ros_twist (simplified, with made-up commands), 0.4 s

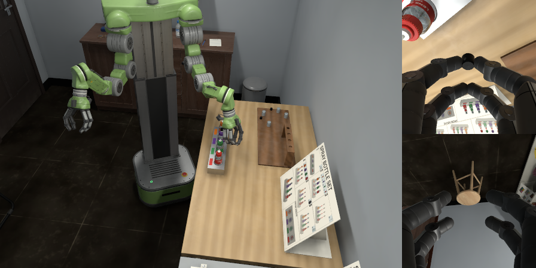R 522 -470 288, 43 -26 -87, 52 85 0, 40, tips 18 -28 146, 18 28 147, -18 28 146, -18 -28 146. L 677 257 160, 30 16 -94, -47 88 0, 11, tips 19 12 147, 18 -15 146, -18 -7 146, -18 4 146. Base. Camera 1798 -293 1254, -72 24 -65, 30 95 2

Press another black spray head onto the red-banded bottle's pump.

right_twist: {linear: {x: 0.001, y: -0.002, z: -0.001}, angular: {x: 0.00, y: 0.00, z: 0.00}}
right_gripper: {position: 0.040}
right_thumb: {thumb_x: 0.000, thumb_y: 0.000, thumb_z: 0.000}
right_index: {index_x: 0.000, index_y: 0.000, index_z: 0.000}
right_middle: {middle_x: 0.000, middle_y: 0.000, middle_z: 0.000}
right_ring: {ring_x: 0.000, ring_y: 0.000, ring_z: 0.000}
left_twist: {linear: {x: 0.042, y: -0.172, z: 0.018}, angular: {x: 0.01, y: -0.02, z: -0.40}}
left_gripper: {position: 0.000}
left_thumb: {thumb_x: 0.000, thumb_y: 0.006, thumb_z: 0.001}
left_index: {index_x: 0.000, index_y: -0.006, index_z: 0.001}
left_middle: {middle_x: 0.000, middle_y: -0.008, middle_z: 0.004}
left_ring: {ring_x: 0.000, ring_y: 0.008, ring_z: 0.001}
cmd_vel: {linear: {x: 0.000, y: 0.000}, angular: {z: 0.000}}
